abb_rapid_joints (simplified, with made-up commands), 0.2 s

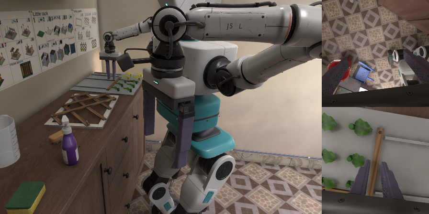R joints 57 124 -79 91 -71 73 -87, 147 -686 72, 0 0 -100, 79 -61 0, 25. L joints -11 124 26 112 125 -88 33, 364 347 238, 0 0 -100, 0 -100 0, 128. Torso joints 337. Base. Camera 592 710 529, -47 -78 -42, -87 50 4
T_ROB_R: MoveAbsJ [56.6,124.4,-79.2,91.0,-71.1,72.9,-87.0], v10, fine, tool0;
T_ROB_R: g_MoveTo 24.6;
T_ROB_L: MoveAbsJ [-11.0,123.7,26.0,112.0,125.1,-88.1,32.6], v10, fine, tool0;
T_ROB_L: g_MoveTo 128.0;
Set_torso [337.5];
Set_base [0.0,0.0,0.0];

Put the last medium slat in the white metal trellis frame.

T_ROB_R: MoveAbsJ [57.4,123.7,-81.7,86.7,-70.3,72.3,-91.3], v150, fine, tool0;
